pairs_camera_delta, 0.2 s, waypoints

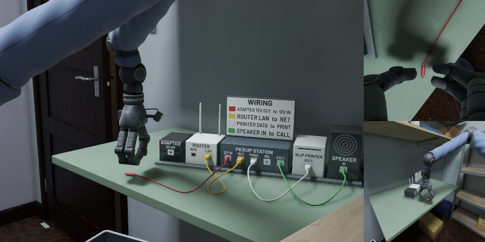R -137 121 1388, 1 97 22, -33 21 -92, 27, tips 0 -26 159, 15 24 160, -15 24 160. Base. Camera 474, 0 -98 -22

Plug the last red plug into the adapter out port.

position x=+0 y=+3 z=+1 rotation rx=+0.2 ry=-0.1 rz=+0.6 grip=-1 thumb thumb_x=+0 thumb_y=+2 thumb_z=+0 index index_x=+0 index_y=-1 index_z=+0 middle middle_x=+0 middle_y=-2 middle_z=+0 | base forward=+0 left=+0 turn_left=+0.0
